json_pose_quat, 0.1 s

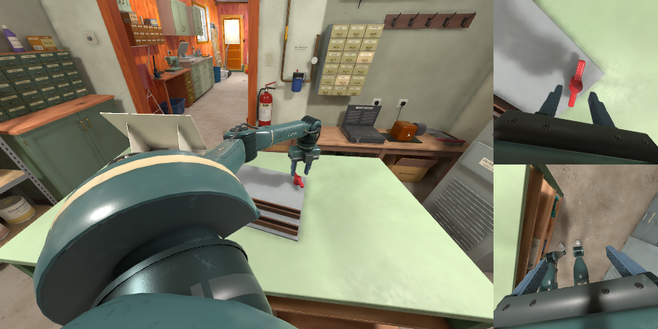R 380 -171 1079, 0 0 -100, 0 -100 0, 110. L 542 507 923, -1 0 -100, 95 -30 -1, 49. Base. Head 63 35. Camera 70 78 1389, 37 72 -58, 89 -46 0
{"right": {"position": [0.380, -0.171, 1.079], "rotation": [0.000, -1.000, 0.000, 0.000], "gripper": 0.110}, "left": {"position": [0.542, 0.507, 0.923], "rotation": [0.001, -0.805, -0.593, 0.003], "gripper": 0.049}, "base": [0.000, 0.000, 0.000], "head": [1.095, 0.618]}

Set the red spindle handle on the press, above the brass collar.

{"right": {"position": [0.379, -0.171, 1.079]}, "left": {"position": [0.542, 0.508, 0.919], "rotation": [0.001, -0.806, -0.592, 0.001]}}
